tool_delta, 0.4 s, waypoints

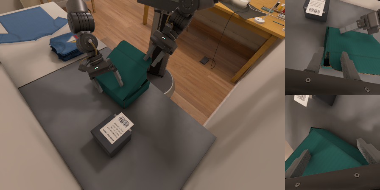R -97 546 414, 45 76 -46, -86 50 -1, 105. L 78 433 486, -53 67 -51, -70 -1 72, 39. Base. Camera 625, 8 82 57, 99 -10 0

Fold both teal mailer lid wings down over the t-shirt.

R499500500500500500500 L496561497501494500507 B500500500
